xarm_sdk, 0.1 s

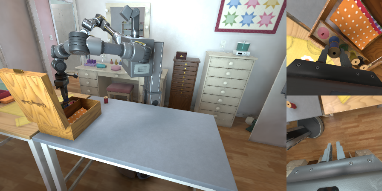R 430 -300 332, 0 1 -100, 87 -50 0, 15. L 587 161 161, 0 0 -100, 15 99 0, 35. Base. Camera 375 1159 590, -30 -85 -42, -95 32 3
right.set_servo_cartesian([429.6, -299.6, 332.2, -179.7, -0.3, 60.0])
right.set_gripper_position(116)
left.set_servo_cartesian([587.0, 160.9, 161.0, 179.7, 0.2, 171.6])
left.set_gripper_position(269)
base.move(0.0, 0.0, 0.0)

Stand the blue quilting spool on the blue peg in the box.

right.set_servo_cartesian([429.5, -299.8, 332.1, -179.7, -0.3, 60.0])
left.set_servo_cartesian([586.1, 161.4, 156.7, 180.0, -0.1, 171.6])
left.set_gripper_position(219)
